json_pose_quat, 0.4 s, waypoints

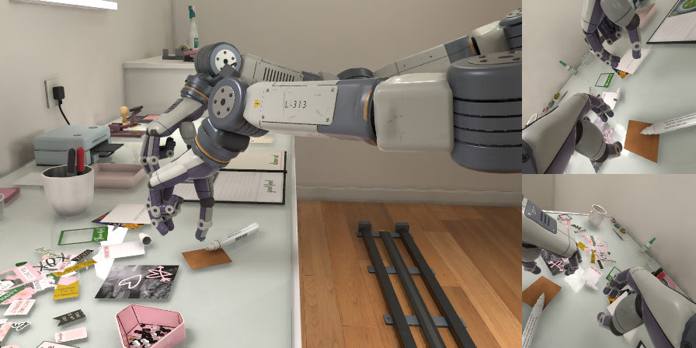R 739 -157 103, -6 13 -99, 93 37 0, 33, tips 15 23 124, 23 71 125, 6 71 125, -10 40 66, -22 39 60. L 714 -20 58, 3 3 -100, -87 49 -1, 46, tips 15 -17 125, 24 -79 126, 6 -77 125, -10 -40 66, -21 -39 60. Camera 654 668 351, -8 -95 -29, -100 8 1
{"right": {"position": [0.739, -0.157, 0.103], "rotation": [0.061, -0.559, -0.826, -0.039], "gripper": 0.033, "thumb": [0.015, 0.023, 0.124], "index": [0.023, 0.071, 0.125], "middle": [0.006, 0.071, 0.125], "ring": [-0.010, 0.040, 0.066], "little": [-0.022, 0.039, 0.060]}, "left": {"position": [0.714, -0.020, 0.058], "rotation": [0.021, -0.506, 0.862, 0.007], "gripper": 0.046, "thumb": [0.015, -0.017, 0.125], "index": [0.024, -0.079, 0.126], "middle": [0.006, -0.077, 0.125], "ring": [-0.010, -0.040, 0.066], "little": [-0.021, -0.039, 0.060]}}

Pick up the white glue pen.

{"right": {"position": [0.770, -0.114, 0.090], "rotation": [0.059, -0.560, -0.826, -0.039], "little": [-0.021, 0.039, 0.060]}, "left": {"position": [0.652, -0.077, 0.072], "rotation": [0.004, -0.431, 0.902, 0.003], "gripper": 0.038, "thumb": [0.015, -0.019, 0.124], "index": [0.024, -0.073, 0.125], "middle": [0.006, -0.073, 0.125], "ring": [-0.011, -0.040, 0.066], "little": [-0.021, -0.039, 0.059]}}
